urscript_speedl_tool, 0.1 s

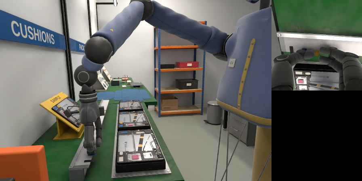R -162 316 576, 2 100 0, -8 0 100, 14, tips 0 -19 158, 15 17 160, -15 18 161. Base. Camera 1163, -1 18 98, 100 3 0

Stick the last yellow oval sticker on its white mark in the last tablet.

speedl(in_tool([0.000, -0.001, 0.007, 0.00, 0.00, 0.00]), a=5)
rq_move(241)
set_thumb([0.000, 0.041, -0.003])
set_index([0.000, -0.040, -0.004])
set_middle([0.000, -0.051, -0.009])
set_base([0.000, 0.000, 0.00])
